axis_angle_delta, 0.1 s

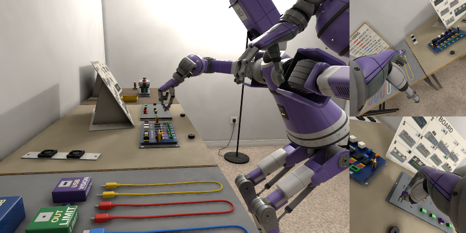R 555 -182 69, 1 0 -100, 100 0 1, 1, tips 15 34 124, 16 57 126, 7 44 70, -10 41 61. L 348 367 259, 0 0 -100, -100 0 0, 96, tips 15 12 123, 21 -106 124, 4 -106 125, -13 -107 122. Base. Camera 633 942 317, -10 -96 -26, -99 10 1

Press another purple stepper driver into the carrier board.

right position: 0.6 3.5 3.2; rotation: -0.23 0.96 -0.14 0.2; gripper: 0.0; thumb: 0.1 1.1 -0.3; index: 0.2 -1.2 -0.4; middle: 0.0 0.0 -0.2; ring: 0.0 0.0 -0.2
left position: 0.0 0.0 0.0; thumb: 0.0 0.0 0.0; middle: 0.0 0.0 0.0
base: 0.0 0.0 0.0
